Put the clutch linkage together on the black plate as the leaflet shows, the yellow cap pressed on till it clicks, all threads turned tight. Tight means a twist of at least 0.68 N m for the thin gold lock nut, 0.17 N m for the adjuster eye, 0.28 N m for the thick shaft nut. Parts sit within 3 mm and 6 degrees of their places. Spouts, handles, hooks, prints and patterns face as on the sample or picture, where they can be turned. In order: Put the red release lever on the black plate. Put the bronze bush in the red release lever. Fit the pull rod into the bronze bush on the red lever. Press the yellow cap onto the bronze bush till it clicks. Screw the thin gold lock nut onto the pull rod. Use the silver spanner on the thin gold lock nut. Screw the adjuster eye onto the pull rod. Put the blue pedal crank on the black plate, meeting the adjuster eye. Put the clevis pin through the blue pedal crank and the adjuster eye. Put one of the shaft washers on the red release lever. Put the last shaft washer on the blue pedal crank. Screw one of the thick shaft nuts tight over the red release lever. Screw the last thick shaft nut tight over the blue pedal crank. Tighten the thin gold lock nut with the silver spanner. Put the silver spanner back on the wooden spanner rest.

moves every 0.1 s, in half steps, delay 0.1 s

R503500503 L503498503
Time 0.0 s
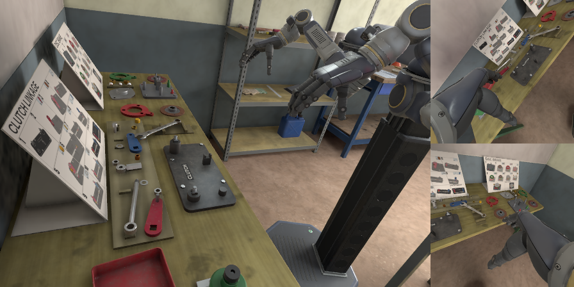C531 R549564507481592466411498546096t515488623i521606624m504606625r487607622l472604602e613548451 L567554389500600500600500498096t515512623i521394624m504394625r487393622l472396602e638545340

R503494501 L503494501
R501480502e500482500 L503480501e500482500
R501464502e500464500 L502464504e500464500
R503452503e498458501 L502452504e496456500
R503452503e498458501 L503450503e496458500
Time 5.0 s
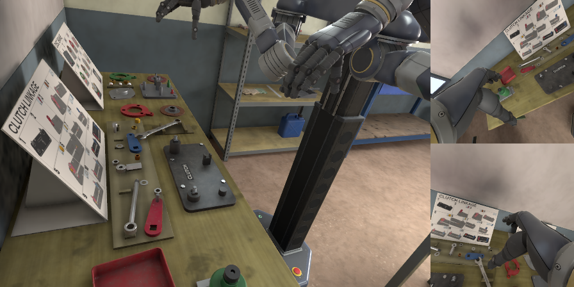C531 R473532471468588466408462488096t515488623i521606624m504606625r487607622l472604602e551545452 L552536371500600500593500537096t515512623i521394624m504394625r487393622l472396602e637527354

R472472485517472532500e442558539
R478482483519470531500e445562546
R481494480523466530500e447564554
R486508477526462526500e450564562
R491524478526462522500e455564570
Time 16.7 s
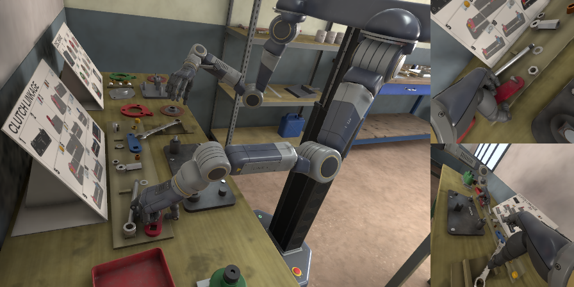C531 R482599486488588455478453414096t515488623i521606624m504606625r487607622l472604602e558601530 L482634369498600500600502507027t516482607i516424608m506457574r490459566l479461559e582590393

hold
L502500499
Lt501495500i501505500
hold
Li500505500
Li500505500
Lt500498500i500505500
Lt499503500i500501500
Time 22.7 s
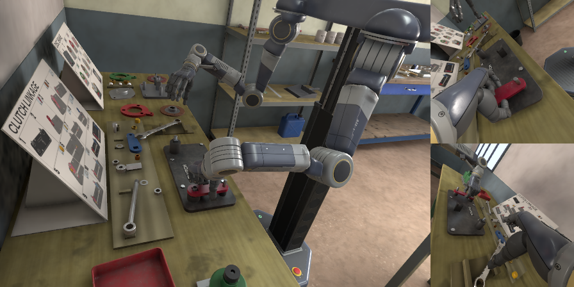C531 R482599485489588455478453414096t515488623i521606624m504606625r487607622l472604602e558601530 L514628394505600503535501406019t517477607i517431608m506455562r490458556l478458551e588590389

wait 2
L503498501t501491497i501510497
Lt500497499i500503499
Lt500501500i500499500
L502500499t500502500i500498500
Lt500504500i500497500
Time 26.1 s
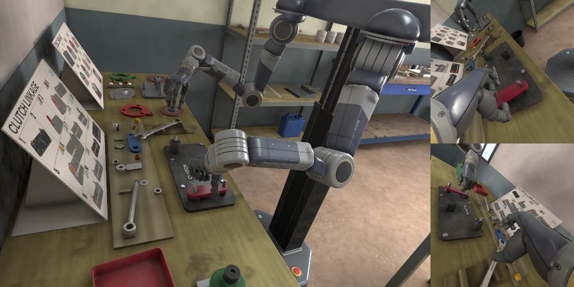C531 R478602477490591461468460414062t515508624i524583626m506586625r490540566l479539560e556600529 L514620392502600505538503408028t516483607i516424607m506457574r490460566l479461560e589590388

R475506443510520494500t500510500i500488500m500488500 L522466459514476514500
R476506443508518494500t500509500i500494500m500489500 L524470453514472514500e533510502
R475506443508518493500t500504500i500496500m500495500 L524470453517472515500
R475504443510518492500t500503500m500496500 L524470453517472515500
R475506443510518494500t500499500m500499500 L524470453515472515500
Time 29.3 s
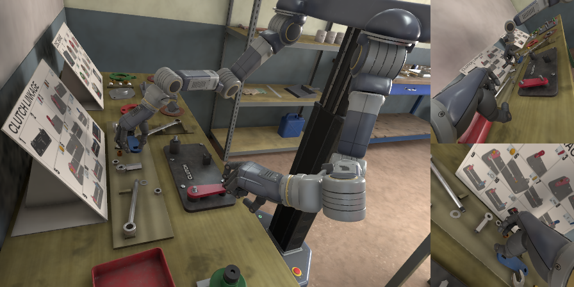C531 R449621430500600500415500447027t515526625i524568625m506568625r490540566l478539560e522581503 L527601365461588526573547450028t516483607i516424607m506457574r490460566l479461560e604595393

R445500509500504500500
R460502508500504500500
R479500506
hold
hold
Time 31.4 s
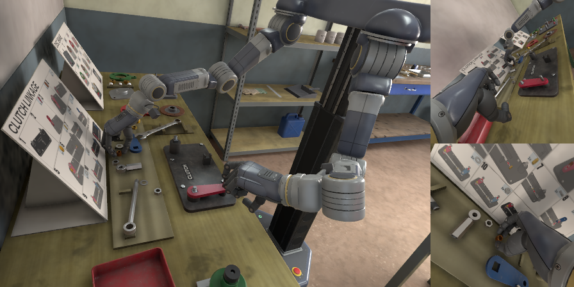C531 R440629431500600500414500449014t515533624i524562625m506562625r490540566l478539560e518576500 L526601365461588527573547450028t516483607i516424607m506457574r490460566l479461560e604595393

Rt500504500i500495500m500496500
Ri500495500m500496500
Rt500499500i499500500m500496500
Ri500501500m500495500
Rt500504499i499497499m500500499
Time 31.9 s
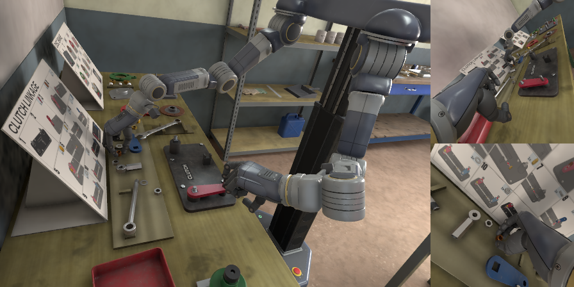C531 R440629431500600500414500449010t515533625i524560626m506557625r490540566l478539560e518576500 L526601365461588527573547450028t516483607i516424607m506457574r490460566l479461560e604595393

Rt500510498i500494499m500499499r500501499l500500498
Ri499495499m500500499r500500497l501500497
Rm500498499
Rt501508497i499495498m500497498r500500497l501501497
Rt502508497m500496498r500500497
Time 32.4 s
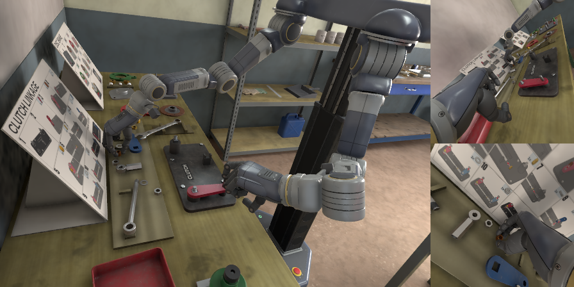C531 R440629431500600500414500449007t514536625i524558626m506558625r490540563l479539557e518576500 L526601365461588527573547450028t516483607i516424607m506457574r490460566l479461560e604595393

Rl500500498
Rr500500497l500500498
Rt501509498l500500498
Rr500501497l500501498
Rt501509497l500501498
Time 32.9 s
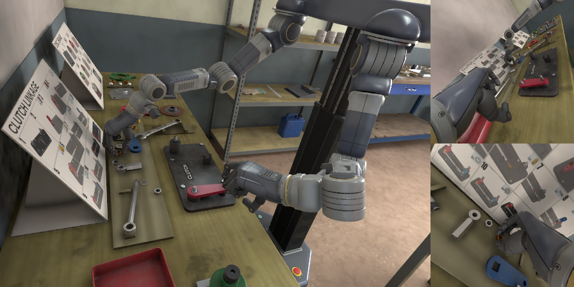C531 R440629431500600500414500449007t515536624i524558625m506557625r490540559l479540553e518576500 L526601365461588527573547450028t516483607i516424607m506457574r490460566l479461560e604595393

Rt502510497i499494498r500501498l500501498
R502496504
R502492504
R503486503i498494498r499501499l500501499
R504476500
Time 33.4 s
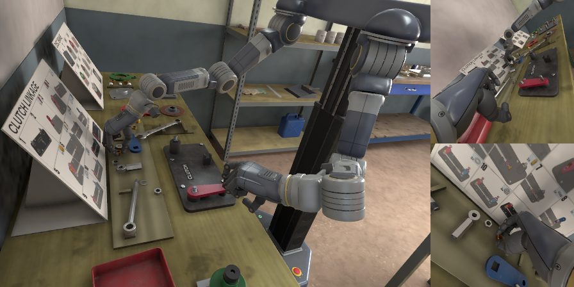C531 R440627432500600500414500449007t515536624i524558625m506557625r490541557l478541551e518576500 L526601365461588527573547450028t516483607i516424607m506457574r490460566l479461560e604595393

R508462499498498501500r499501499
R516448498498494501500t502510497r500501499e493498509
R529440492500492500500e496498510
R542438487500490500500t502511497i499493498m500496499
R559454480500488500500r500501500
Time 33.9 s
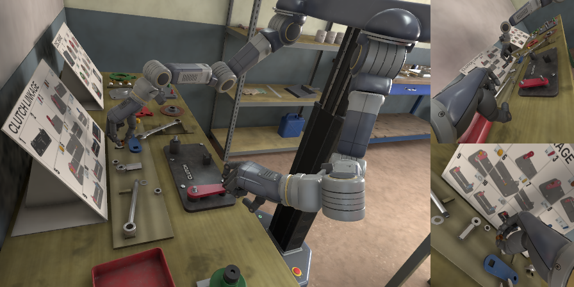C531 R446614429500600499417499445007t515536624i524558626m506557625r490543556l478542551e518577503 L526601365461588527573547450028t516483607i516424607m506457574r490460566l479461560e604595393

R571472473502488499500
R582486468502488499500
R588496466499490498500
R590500465499488498500
R588498466500488500500
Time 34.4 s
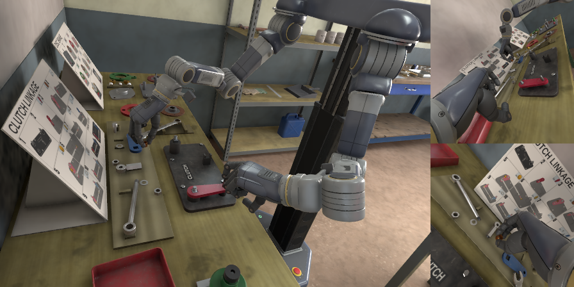C531 R468610420500600500423500436007t516536624i524558626m506557625r490543556l478542551e525583503 L526601365461588527573547450028t516483607i516424607m506457574r490460566l479461560e604595393

R590498465500488500500
R590498465499488498500
R588500468499490498500
R588500468500488500500
R588498466500488500500
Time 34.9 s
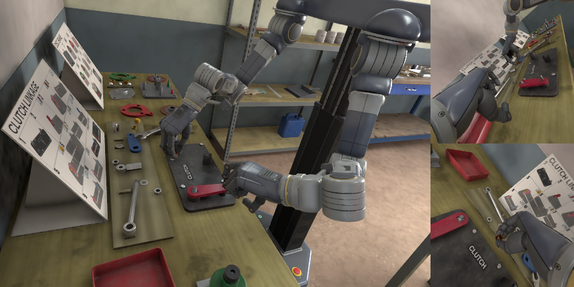C531 R490610412500600499430500429007t516536624i524558626m506557625r490543556l478542551e531587501 L526601365461588527573547450028t516483607i516424607m506457574r490460566l479461560e604595393

R588498466500488500500e511502485
R590500465500488500500e510500483
R588498466499490498500
R585496470499490498500
R577498473500490500500
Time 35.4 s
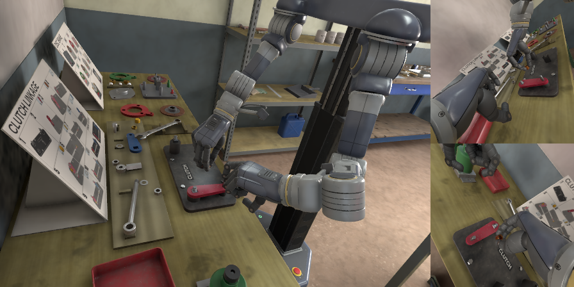C531 R514610402501600499438500422007t516536624i524558626m506557625r490543556l478542551e535588497 L526601365461588527573547450028t516483607i516424607m506457574r490460566l479461560e604595393

R560498478500492500500
R540496486500494500500
R519498494
R507498501
hold
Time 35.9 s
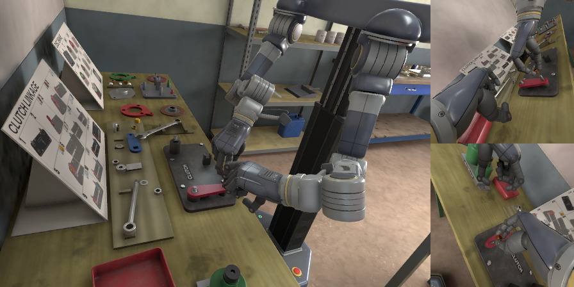C531 R526610397500600500443500418007t516536624i524558626m506557625r490543556l478542551e538588492 L526601365461588527573547450028t516483607i516424607m506457574r490460566l479461560e604595393

hold
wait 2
R502506504
R502514504
R500520504
R500522504
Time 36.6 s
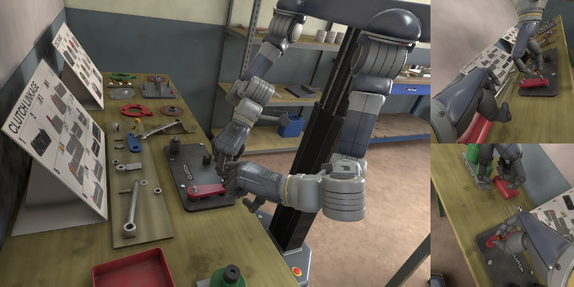C531 R526612398500600500443500418007t516536624i524558626m506557625r490543556l478542551e538588493 L526601365461588527573547450028t516483607i516424607m506457574r490460566l479461560e604595393

R502518504
R503510503
R503504501
hold
R502502504
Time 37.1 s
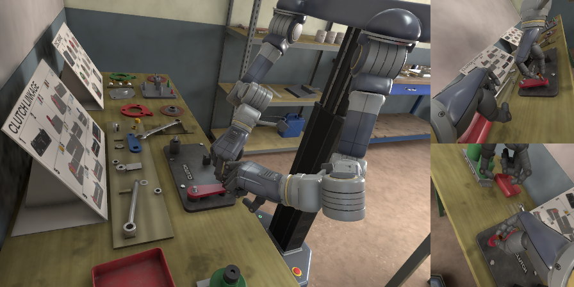C531 R526615398500600500443500418007t516536624i524558626m506557625r490543556l478542551e539589494 L527601365461588526573547450028t516483607i516424607m506457574r490460566l479461560e604595393

hold
hold
R503502503i498492497m500496498
R503500503
hold
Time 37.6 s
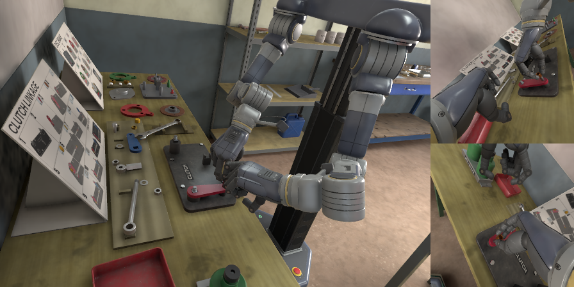C531 R526615398500600500442500418006t516536624i524558626m506557625r490543556l478542551e539589494 L526601365461588527573547450028t516483607i516424607m506457574r490460566l479461560e604595393

hold
R502500506
R500500506
R497500503
hold
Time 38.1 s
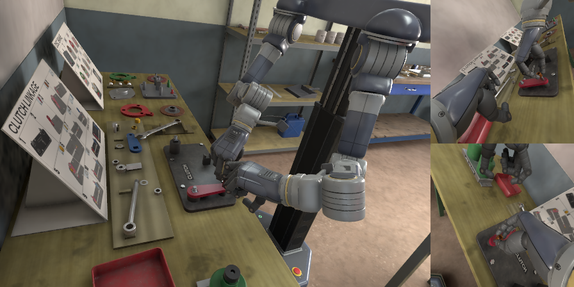C531 R526615398500600500443500418007t516536625i524558625m506557625r490543556l478542551e539589494 L527601365461588527573547450028t516483607i516424607m506457574r490460566l479461560e604595393

R498500501
R500500500
R502500499
R504500500
hold
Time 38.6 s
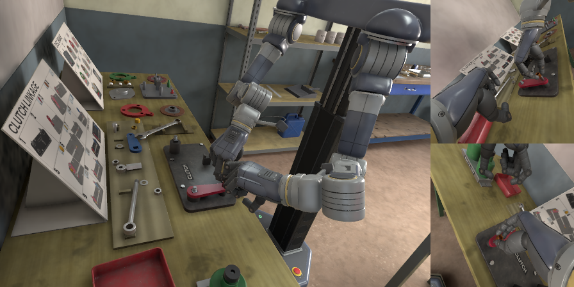C531 R525615397500600500443500418007t516536625i524558625m506557625r490543556l478542551e539589494 L526601365461588527573547450028t516483607i516424607m506457574r490460566l479461560e604595393

R503500503
R502502504
hold
R500502504
hold
hold
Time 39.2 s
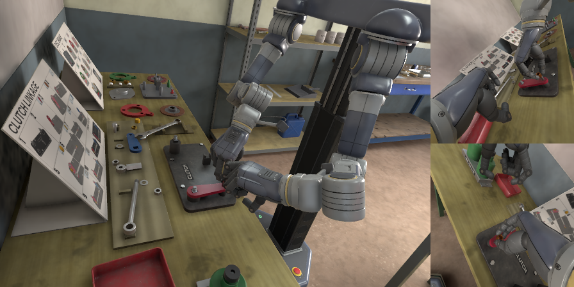C531 R526615398500600500443500418007t516536625i524558625m506557625r490543556l478542551e539589494 L527601365461588527573547450028t516483607i516424607m506457574r490460566l479461560e604595393

R502498504
R502492504
R501484502
R501476502
R501478502
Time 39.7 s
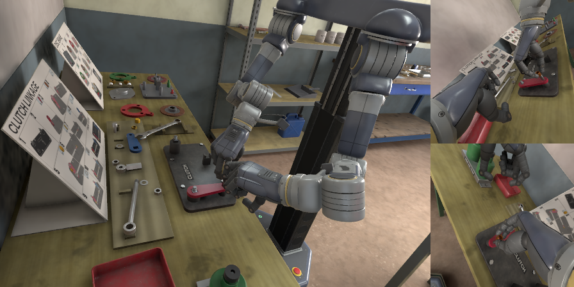C531 R526612398500600500443500418007t516536625i524558625m506557625r490543556l478542551e539589493 L526601365461588527573547450028t516483607i516424607m506457574r490460566l479461560e604595393

R501484502
R501490502
hold
hold
hold
R499504507499498498500
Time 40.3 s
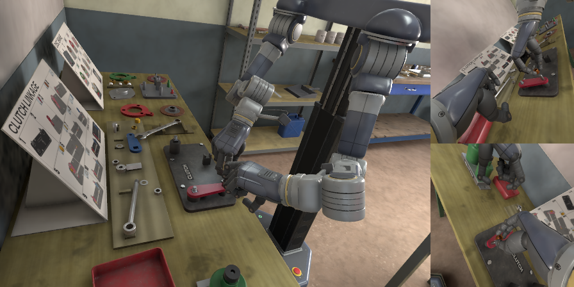C531 R526610398500600500443500418007t516536625i524558625m506557625r490543556l478542551e538588493 L526601365461588527573547450028t516483607i516424607m506457574r490460566l479461560e604595393

R498512512498498496500
R500516511
R501518508499500498500
R500516504499500498500
R499510503
